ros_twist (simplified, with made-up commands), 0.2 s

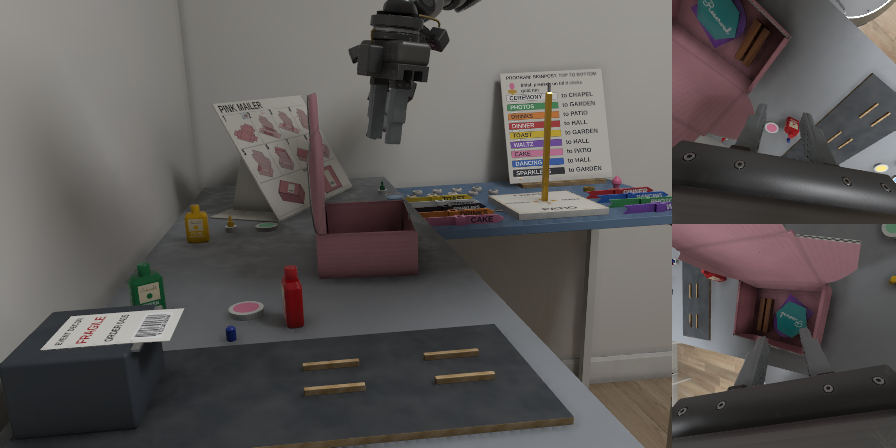R 457 -265 212, 32 48 -82, 37 -86 -36, 38. L 460 19 230, 14 -2 -99, -45 89 -8, 40. Base. Camera 499 821 305, 4 -97 -25, -100 -3 -5

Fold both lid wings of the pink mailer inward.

right_twist: {linear: {x: 0.114, y: -0.204, z: -0.075}, angular: {x: 0.64, y: 0.02, z: 0.73}}
right_gripper: {position: 0.051}
left_twist: {linear: {x: 0.088, y: -0.018, z: 0.040}, angular: {x: -0.93, y: 0.88, z: 0.94}}
left_gripper: {position: 0.040}
cmd_vel: {linear: {x: 0.000, y: 0.000}, angular: {z: 0.00}}
